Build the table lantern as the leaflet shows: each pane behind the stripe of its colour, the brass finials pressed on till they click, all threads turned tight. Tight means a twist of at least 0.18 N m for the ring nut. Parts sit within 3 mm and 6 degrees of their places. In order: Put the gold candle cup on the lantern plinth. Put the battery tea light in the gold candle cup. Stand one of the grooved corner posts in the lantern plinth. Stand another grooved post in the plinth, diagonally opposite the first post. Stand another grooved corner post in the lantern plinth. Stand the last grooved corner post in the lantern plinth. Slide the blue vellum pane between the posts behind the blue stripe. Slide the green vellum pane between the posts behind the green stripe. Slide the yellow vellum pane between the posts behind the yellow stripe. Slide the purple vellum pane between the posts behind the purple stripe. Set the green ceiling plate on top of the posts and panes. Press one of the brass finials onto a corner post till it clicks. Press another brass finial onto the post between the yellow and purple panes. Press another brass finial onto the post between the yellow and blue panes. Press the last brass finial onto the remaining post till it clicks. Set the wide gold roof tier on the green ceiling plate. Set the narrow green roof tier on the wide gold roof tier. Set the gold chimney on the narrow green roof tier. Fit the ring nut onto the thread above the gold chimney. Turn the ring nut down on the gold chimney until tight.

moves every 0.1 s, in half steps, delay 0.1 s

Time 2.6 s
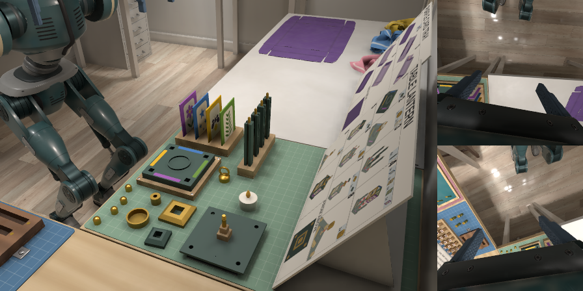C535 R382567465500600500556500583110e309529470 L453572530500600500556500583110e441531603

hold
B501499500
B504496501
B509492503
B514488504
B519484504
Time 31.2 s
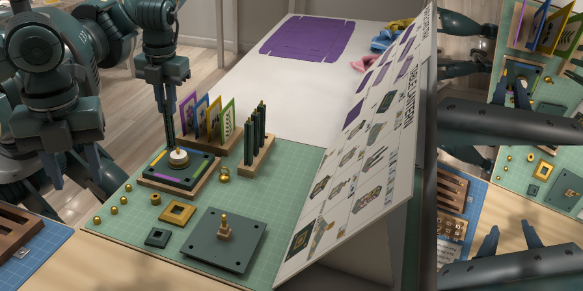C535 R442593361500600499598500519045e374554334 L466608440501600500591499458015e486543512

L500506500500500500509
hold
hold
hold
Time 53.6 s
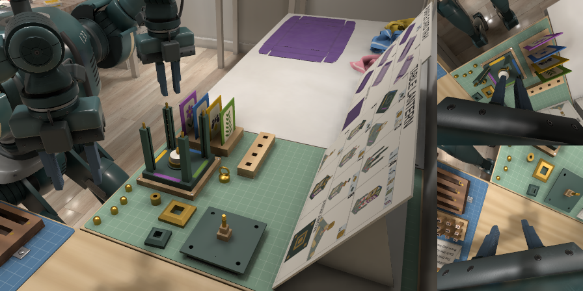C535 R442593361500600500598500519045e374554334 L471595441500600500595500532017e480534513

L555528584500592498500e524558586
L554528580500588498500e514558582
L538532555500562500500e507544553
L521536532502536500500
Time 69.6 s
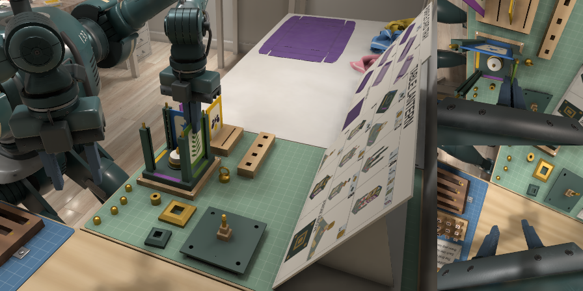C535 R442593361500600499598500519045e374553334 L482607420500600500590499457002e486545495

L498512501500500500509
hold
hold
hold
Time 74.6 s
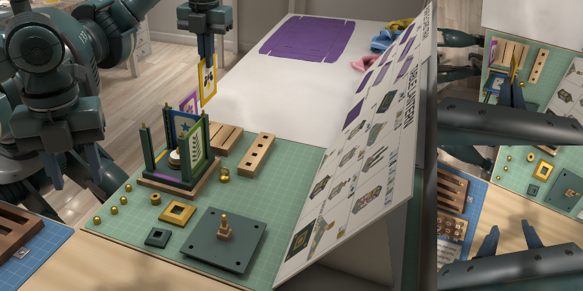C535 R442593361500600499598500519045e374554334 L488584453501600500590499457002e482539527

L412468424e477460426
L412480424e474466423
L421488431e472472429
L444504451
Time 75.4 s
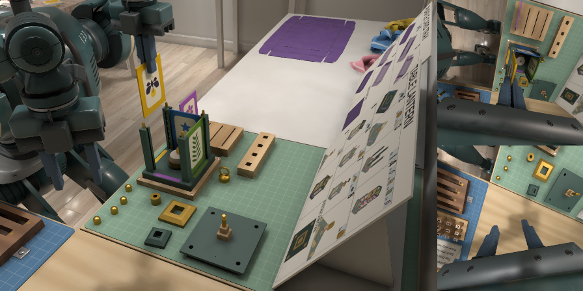C535 R442593361500600499598500519045e374553334 L461578430501600500590499457002e474528503

hold
L500502500
L500508500
L500510502
L500510502
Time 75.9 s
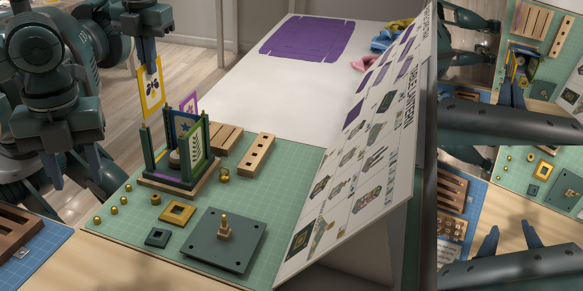C535 R442593361500600499598500519045e374553334 L461578430501600500591499457002e475528503

L498512500
L498512500
L500510500
L502510500
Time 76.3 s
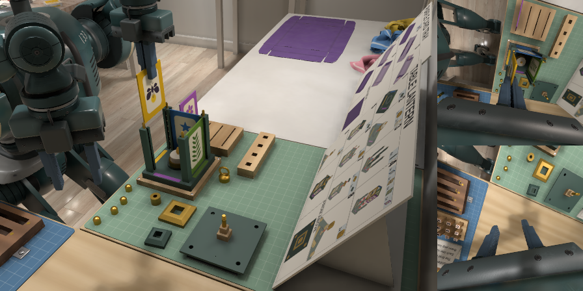C535 R442593361500600499598500519045e374553334 L461581430500600500590499457002e475529503

L500512500
L500512500
L500510500
L500510500
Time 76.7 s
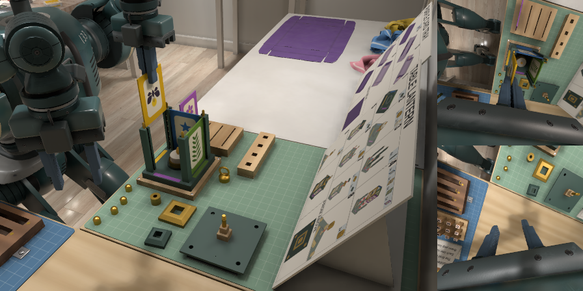C535 R442593361500600499598500519045e374553334 L461584430501600500590499457002e476530503

L500510500
hold
hold
hold
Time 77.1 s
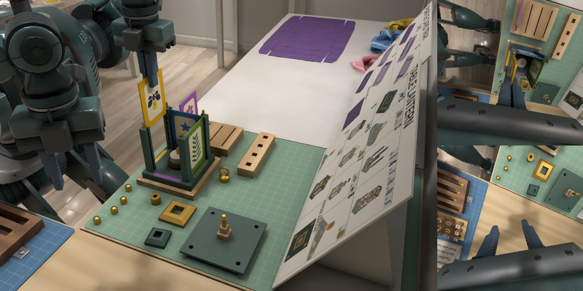C535 R442593361500600499598500519045e374553334 L461585430501600500591499457002e477530503

L500518500e500500502
L500540500e504506499
L500550500e511512497
L500554502e514514495
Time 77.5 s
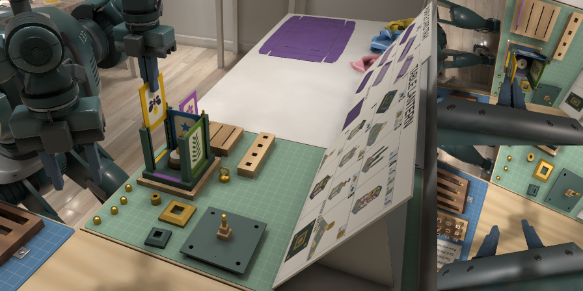C535 R442593361500600499598500519045e374554334 L461590430501600500590499457002e477531503

L498556501e514516495
L500558500e512516493
L500554498
L500550500
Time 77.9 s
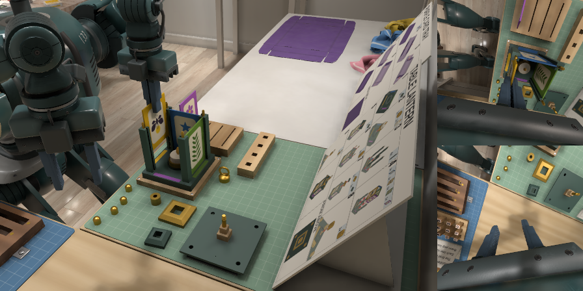C535 R442593361500600499598500519045e374554334 L461602430501600500590499457002e480534501

L500538500
L500524500500500500510
L500512500500500500509
hold
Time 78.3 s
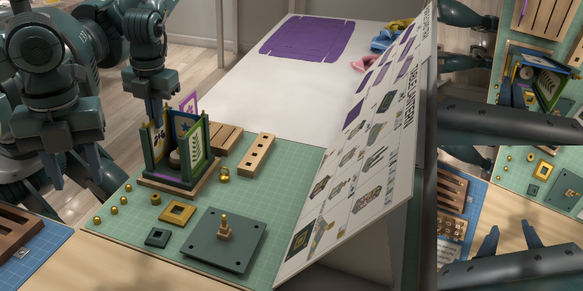C535 R442593361500600499598500519045e374554334 L461611430500600500590499457004e482537499

hold
hold
hold
L500470500
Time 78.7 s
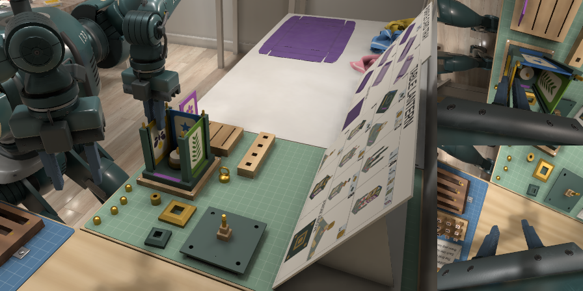C535 R442593361500600499598500519045e374554334 L461611430500600500590499457011e482538499

L501442504e487478519
L510430525e487476542
L522432551e493486568
L537466582e503504594
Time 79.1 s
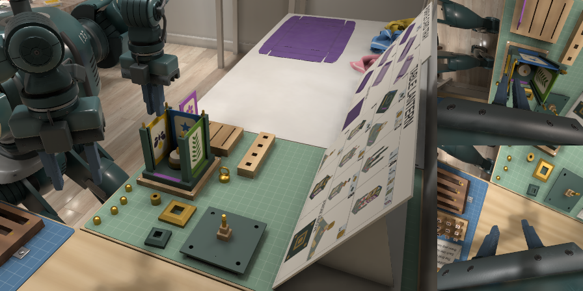C535 R442593361500600500598500519045e374553334 L462601432501600500590499457011e480534504

L546504602500500500506e511524610
L551524610e510538616
L547532607e503546612
L532538578e499540578
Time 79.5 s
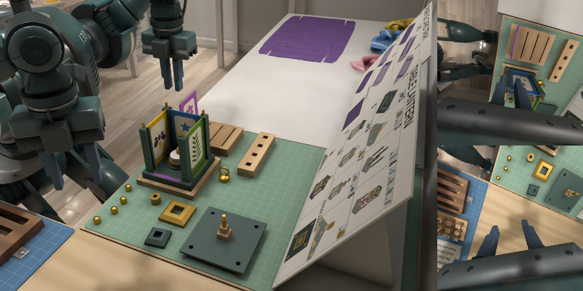C535 R442593361500600500598500519045e374553334 L471599453501600499591499458017e481539528

L518538544
L510524519
hold
hold
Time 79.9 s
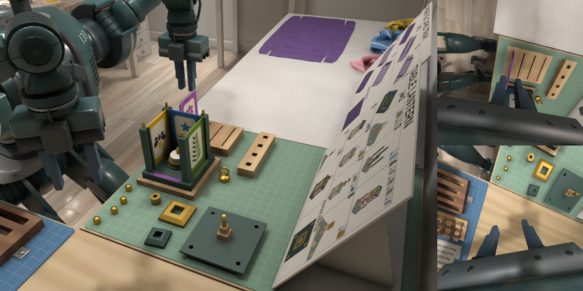C535 R442593361500600500598500519045e374553334 L476605464500600499590499457017e481545540

hold
L500526500
L500552500
L500554500
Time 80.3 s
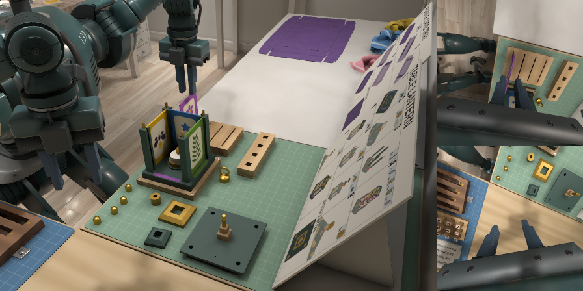C535 R442593361500600499598500519045e374553334 L476610465501600500591499457017e482546539

L498544500e507508489
L498526500e502502490
hold
hold
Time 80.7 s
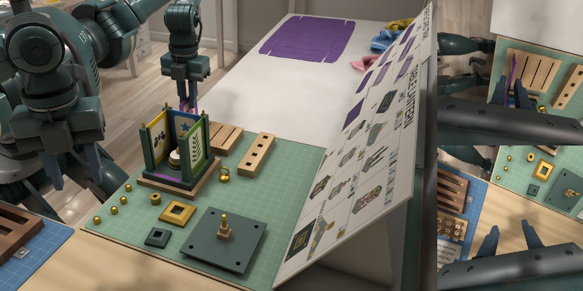C535 R442593361500600499598500519045e374554334 L476618465501600500591499457017e484549538

L500498500500500500496
hold
L502500500500500500497
hold
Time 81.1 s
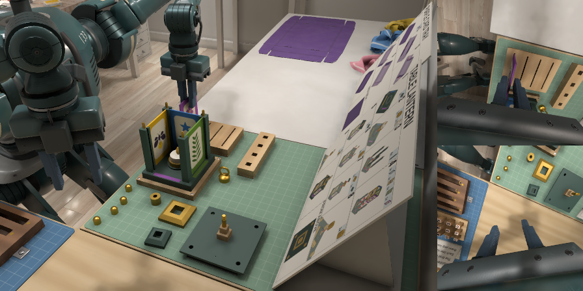C535 R442593361500600499598500519045e374554334 L476617465501600500590499457010e484549538

L500500500500500500497
hold
L498500500500500500497
L500500500
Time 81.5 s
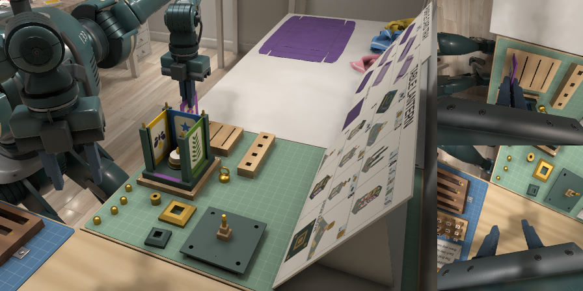C535 R442593361500600499598500519045e374554334 L476617465501600500591499457004e484549538

hold
hold
L500476500
L500446500500500500506
L500416500
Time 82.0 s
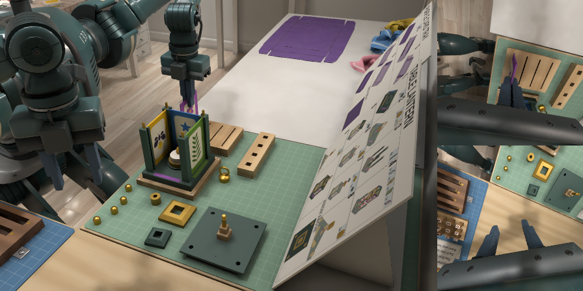C535 R442593361500600499598500519045e374554334 L476617465501600500591499457002e484548538

L501400496500498500500e477464502
L498388483500486500500e473452485
L494388466502470500500e474444463
L487404435502444500500e473434434
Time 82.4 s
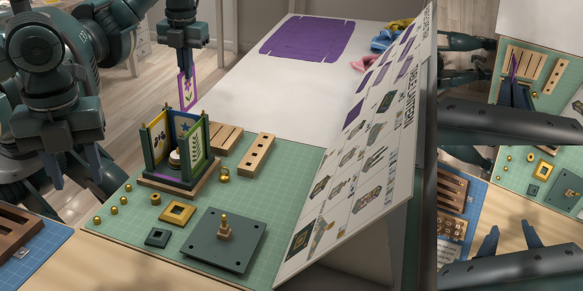C535 R442593361500600499598500519045e374554334 L476594463501600499592499462002e479541538

L482430409500420500500e469432410
L481452394500406500500e464436398
L480466390498402500500e458446395
L480474390498400500500e465466394
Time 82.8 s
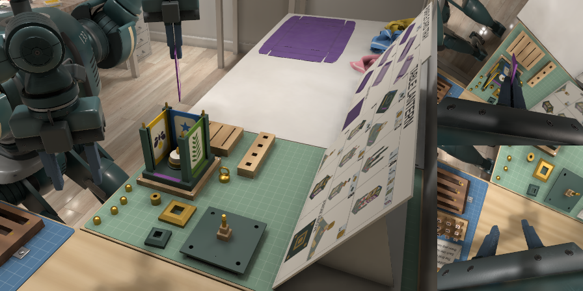C535 R442593361500600499598500519045e374554334 L472577445500600501599499515002e472526520

L479480394498402500500e472486396
L481490396498406500500e482502399
L483502405499414498500e493514405
L490524442498446500500e504518443
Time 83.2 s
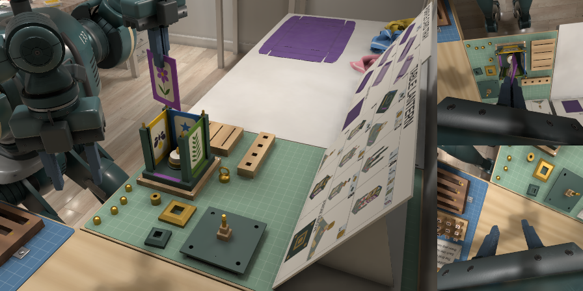C535 R442593361500600499598500519045e374554334 L469573425501600500570499572002e466522496

L497538481
L502528500
L501512502500500500500
L500502500
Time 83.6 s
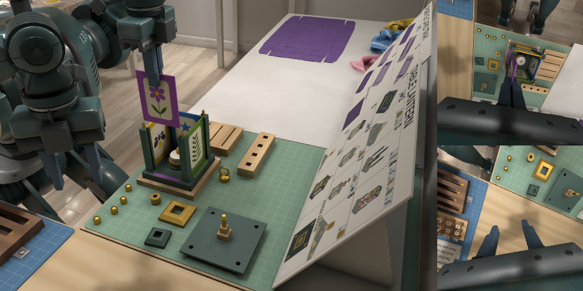C535 R442593361500600499598500519045e374554334 L467578414501600500543500590002e467525489

hold
hold
L500504502
L498510501
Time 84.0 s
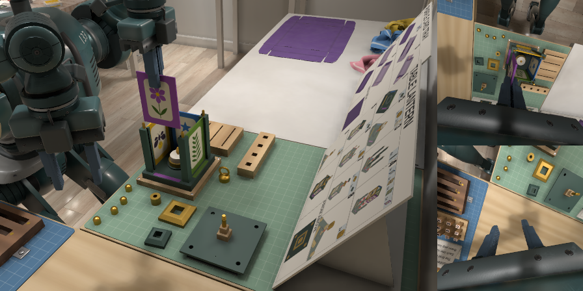C535 R442593361500600499598500519045e374554334 L467578414501600500543500590002e467525489

L500512502
L500510502
L500510500
L500510500
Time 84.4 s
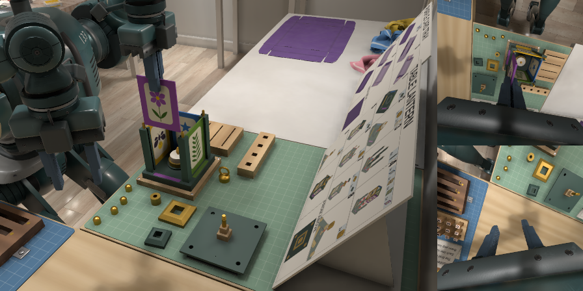C535 R442593361500600499598500519045e374554334 L466580415501600500543500590002e467525490

L500510500
L500510500
L500512500
L500512500
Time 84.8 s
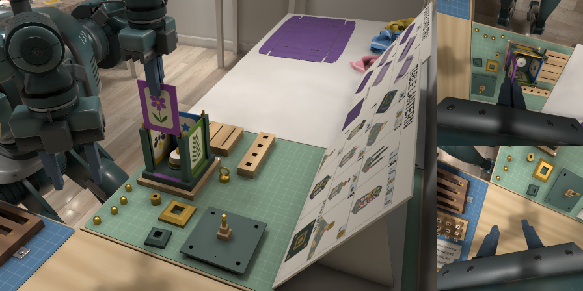C535 R442593361500600499598500519045e374554334 L466583415501600500543500590002e468526489

L500510500
L500510500
hold
hold
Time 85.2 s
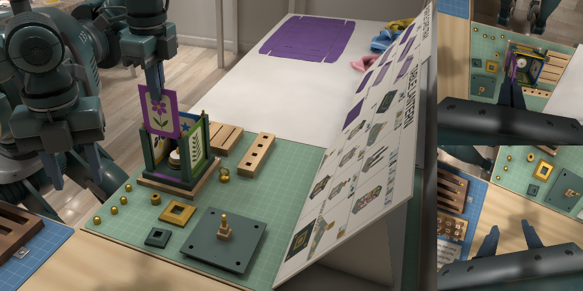C535 R442593361500600499598500519045e374554334 L466585415501600500543500590002e469527489

hold
L500518500
L500540500e505504497
L500552500
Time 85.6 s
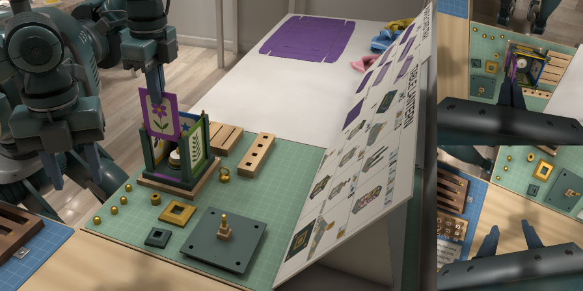C535 R442593361500600499598500519045e374554334 L466588415501600500543500590002e469527489

L498554500
L500556500
L500556502
L500554500e507512489
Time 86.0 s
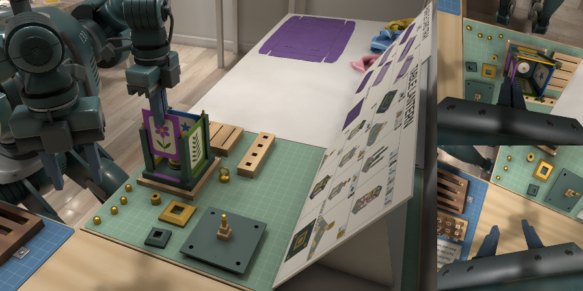C535 R442593361500600499598500519045e374553334 L467600415501600500543500590002e472530488

L500552500e503510488
L500540500
L500526500500500500510
L500512502500500500509
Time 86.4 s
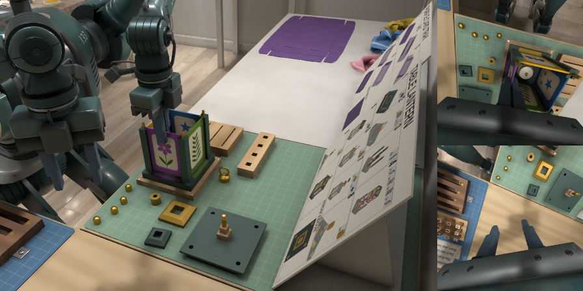C535 R442593361500600500598500519045e374554334 L466610414501600500543500590002e473532486

hold
L500498500
hold
hold
hold
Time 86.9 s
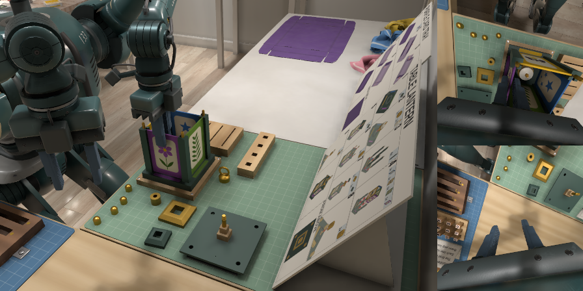C535 R442593361500600499598500519045e374554334 L466611415501600500543500590011e474533485

L500474500
R504502501500502500493 L500446500
R524508504500508500500 L503420505500502500500
R549516508500516500500 L510408517500508500500e488474532
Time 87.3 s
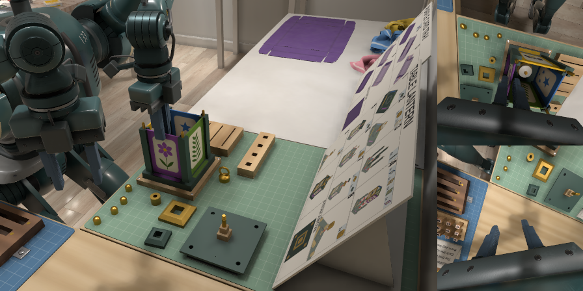C535 R443593361500600499598500518045e374554334 L466605415501600500543500590011e473531487

R579526514500526502500 L527426550500522500500e501480560
R600534519500534500500 L539458584502536500500e521498588
R612538522500536500500 L549480601501544502500e532514603
R612538522500536500500 L550494603500546500500e531522605
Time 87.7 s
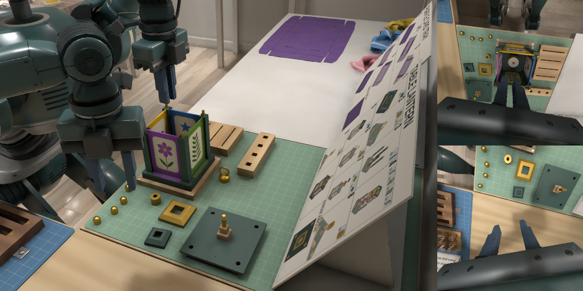C535 R455597364500600499600500503038e389549338 L470590422501600500553500585011e473528500

R613538520500538498500 L550500605500546500500e527530606
R613538520499538498500 L552502606502546500500e519536604
R606544521499536498500 L550504603502546500500e511542598
R597552518500532498500 L550504605502546500500e504546598
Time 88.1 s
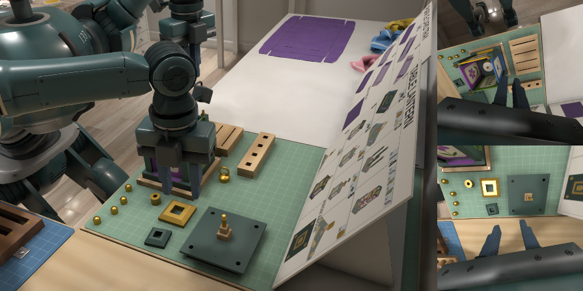C535 R483607369499600499596501472038e411549348 L482589448501600499581500558011e479534523

R561556511500520498500 L550504605502546500500e497548592
R524552504 L550502603502546499500e493550587
R502530499 L549504601502544499500e486550581
L545506598502542500500
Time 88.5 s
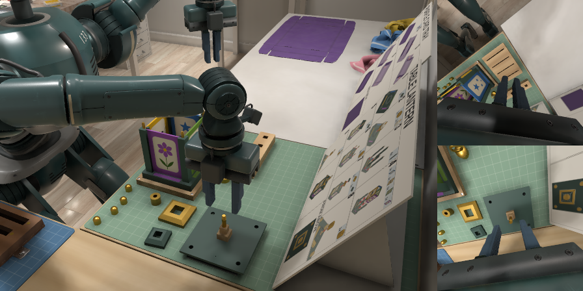C535 R497618372500600500591500458038e424555355 L493590471501600499596500526011e478545544

R500500500 L535514573502532500500
L522518543500520498500
L512512519500510498500
L503504505
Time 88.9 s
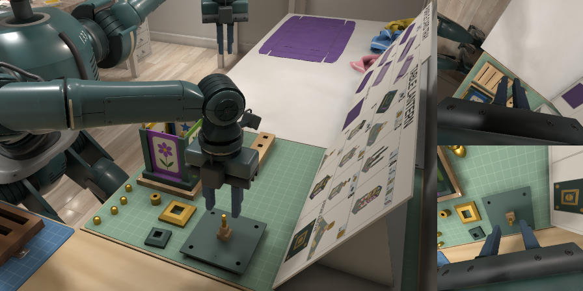C535 R497620372500600500591500458038e424556354 L501592488501600500600499502011e475555557

L500500500502500500500
hold
R500504500
R500520500
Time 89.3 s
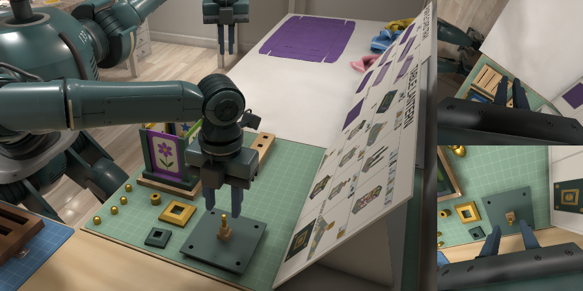C535 R497620372500600500591500458038e424556354 L501593488501600500600499500011e475555557

R502540499
R502556499
R500560500
R500550502
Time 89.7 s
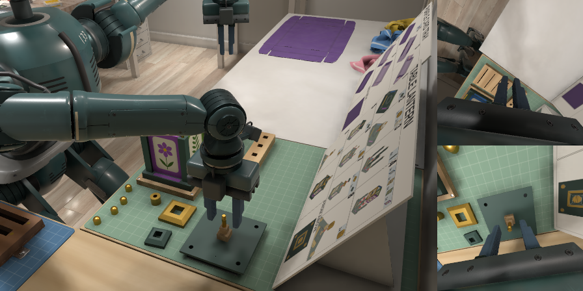C535 R497627372500600500591500458038e425559354 L501593488501600500600499501011e475555557

R500534500
R500516500
R498506500
hold
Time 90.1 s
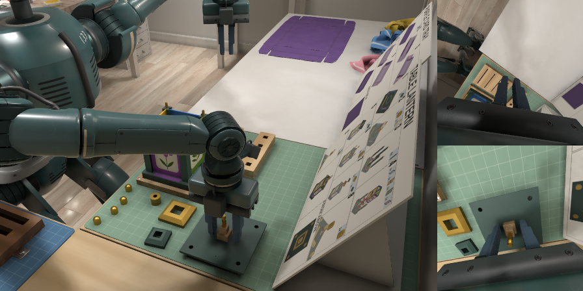C535 R497635372500600500591500458038e426563353 L501593488501600500600499501011e475555557

R500500500500500500474
hold
hold
hold
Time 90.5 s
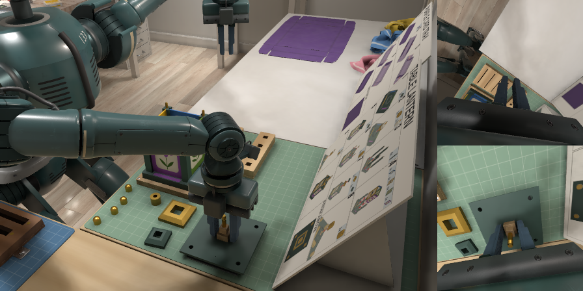C535 R497635372500600500591500458024e426563353 L501593488501600500600499501011e475555557

hold
hold
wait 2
R500474500
R500444500
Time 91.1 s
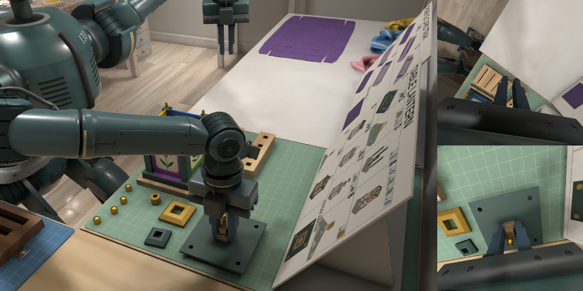C535 R497635372500600500591500458021e426563353 L501593488501600500600499501011e475555557

R502412499e491458510
R500392502e488450514
R494382517e487448517
R485388535e487448519
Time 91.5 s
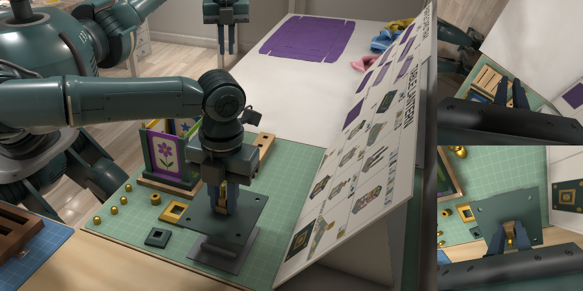C535 R497615372500600500591500458021e424555355 L501593488501600500600499501011e475555557

R471412565 L500500500
R459438591
R451462603
R448478609
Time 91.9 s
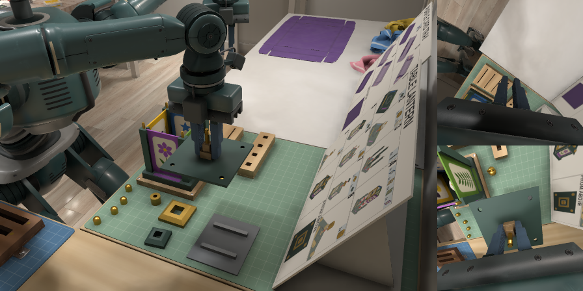C535 R491598385501600499591499458021e420544358 L501593488501600500600499501011e476555557

R447486612e497466530
R449488611e501466535
R452490608e505470538
R454496600e508474541
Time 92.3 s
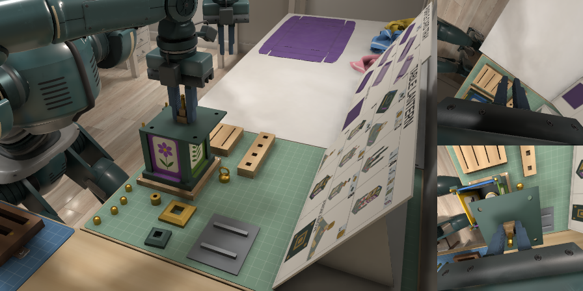C535 R478594412500600499591499458021e419537364 L501593488501600500600499501011e476555557

R469510566
R485520533
R496516509
hold
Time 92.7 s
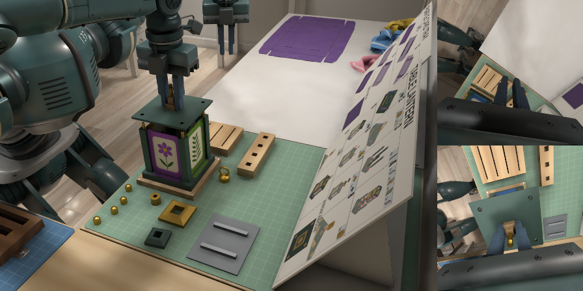C535 R472596425500600499591500458021e421534370 L501593488501600500600499501011e476555557

hold
hold
R502502499
R500508500
R500510502
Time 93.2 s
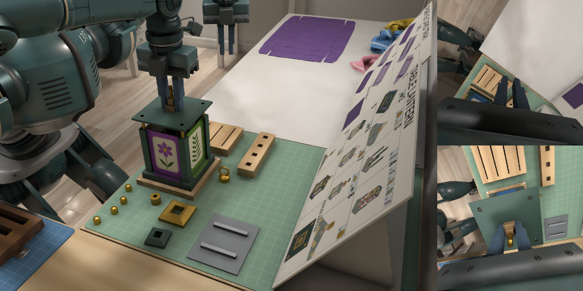C535 R472597425500600500591500458021e421534370 L501593488501600500600499501011e476555557

R500510500
R500510500
R500512500
R500512500
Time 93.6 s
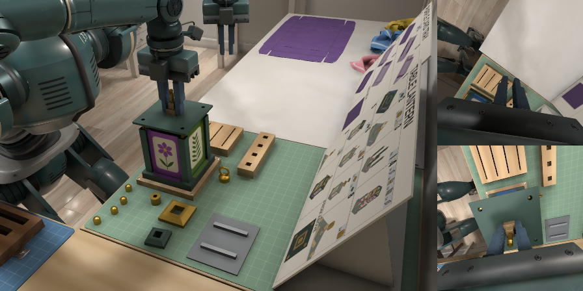C535 R472599425500600500591500458021e422535370 L501593488501600500600499501011e475555557

R500510500
R500510500
R500510500
R500508500500500502510
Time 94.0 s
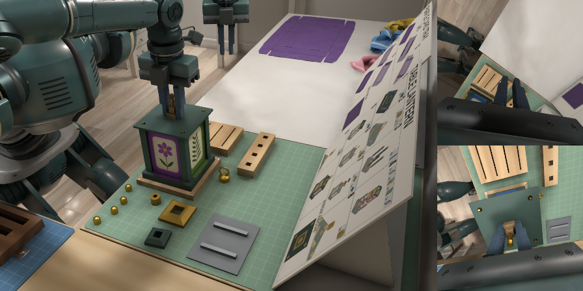C535 R472601425500600500591500458021e422535370 L501593488501600500600499501011e475555557

R500504500500500502509
hold
hold
hold
hold
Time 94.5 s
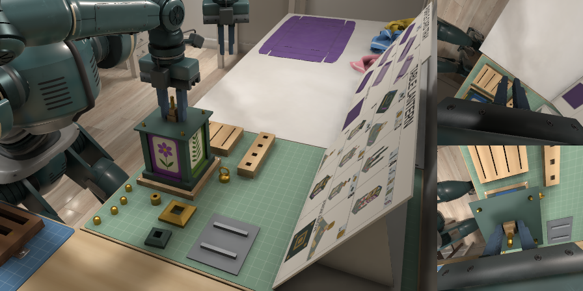C535 R472603425499600499591500458030e423536370 L501593488501600500600499501011e476555557

R500472500
R500440500
R500412500
R495404495500498498500e473468508
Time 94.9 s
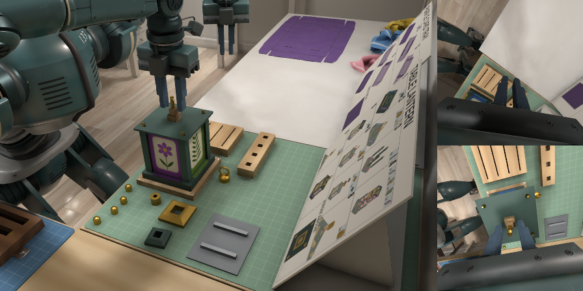C535 R472594425499600499591500458030e421534370 L501593488501600500600499501011e476555557

R465442466500484500500e455482472
R434490436500470500500e439506431
R419532422500462500500e434526411
R419552422500462500500e432538411
